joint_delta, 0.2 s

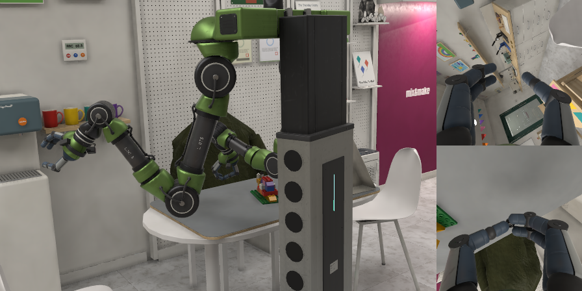R joints 1 9 102 -35 -113 -56, 551 -293 830, 38 -5 -92, 62 75 22, 1, tips 0 -9 129, 12 8 131, -12 11 131. L joints 46 12 135 0 -107 -45, 490 550 1112, 91 28 -29, -39 38 -84, 43, tips 0 31 145, 12 -29 146, -12 -29 146. Torso joints 589. Base. Camera -913 1263 1422, 68 -71 -20, -73 -68 -4

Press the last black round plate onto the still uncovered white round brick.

R535541456404500242499t500503498i500499499m500496498 L500500500500500500501t500500500i500500500m500500500 B500500500
